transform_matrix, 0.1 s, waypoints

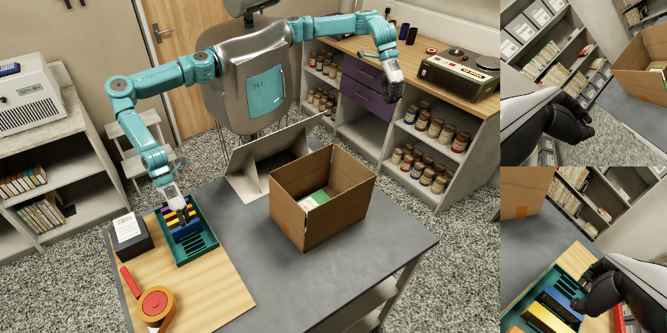R 354 -581 137, 0 0 -100, 98 -19 0, 25, tips 15 27 124, 21 67 125, 4 67 125. L 558 212 333, 8 -4 -100, -91 40 -9, 6, tips 15 -36 124, 21 -57 125, 4 -57 125. Base. Camera 1036 -762 972, -59 42 -69, 63 77 -7
right matrix: 0.185 0.983 -0.002 0.354 0.983 -0.185 -0.001 -0.581 -0.002 -0.002 -1.000 0.137; gripper: 0.025; thumb: 0.015 0.027 0.124; index: 0.021 0.067 0.125; middle: 0.004 0.067 0.125
left matrix: -0.405 -0.911 0.078 0.558 -0.914 0.403 -0.040 0.212 0.005 -0.088 -0.996 0.333; gripper: 0.006; thumb: 0.015 -0.036 0.124; index: 0.021 -0.057 0.125; middle: 0.004 -0.057 0.125
base: 0.000 0.000 0.000

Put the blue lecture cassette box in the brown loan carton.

right matrix: 0.174 0.985 0.004 0.346 0.985 -0.174 0.001 -0.580 0.002 0.004 -1.000 0.129; index: 0.021 0.068 0.125
left matrix: -0.408 -0.909 0.082 0.559 -0.913 0.406 -0.041 0.212 0.005 -0.091 -0.996 0.332; thumb: 0.015 -0.036 0.125; middle: 0.004 -0.057 0.126
